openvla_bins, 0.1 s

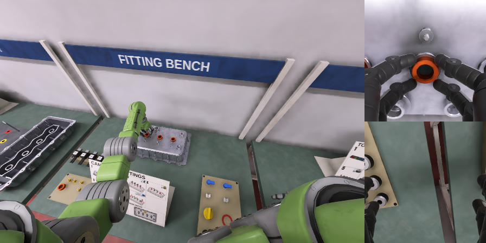R 485 379 527, 0 66 75, -93 -27 24, 126, tips 18 -74 147, 18 74 147, -18 74 147, -18 -74 147. L -262 92 896, 0 66 75, -98 -16 13, 22, tips 19 18 146, 18 -19 146, -18 -19 146, -18 19 146. Base. Head -4 48. Camera 813, 0 -67 -75

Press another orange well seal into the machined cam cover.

128 128 128 128 128 128 255 128 128 128 128 128 128 128 128 128 128 128 128 128 126 126 128 128 128 47 127 129 128 128 127 128 128 128 128 128 129 129 128 128 128 128 128
